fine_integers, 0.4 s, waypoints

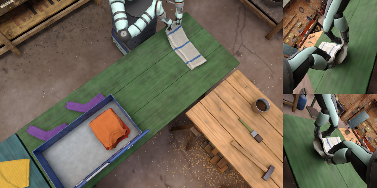R 441 -38 112, 0 0 -100, 91 40 0, 4, tips 13 38 104, 17 55 105, 4 54 106. L 447 52 112, 0 0 -100, -91 41 0, 4, tips 13 -39 104, 17 -55 105, 3 -55 105. Base. Camera 1062 -801 1470, -23 21 -95, 62 79 2
44075,-3765,11189,-17149,-26322,13,390,1330,3765,10449,1717,5455,10486,361,5374,10554,44666,5229,11202,-17012,26404,2,409,1277,-3854,10419,1723,-5500,10493,289,-5546,10514,0,0,0

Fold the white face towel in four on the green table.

44988,-3871,11936,-17047,-26164,318,0,1623,6125,9224,1675,3927,9942,328,4436,10180,45548,5248,11955,-17131,26592,268,0,1534,-6162,9203,1683,-4087,10021,343,-4748,10239,-6,3,-5
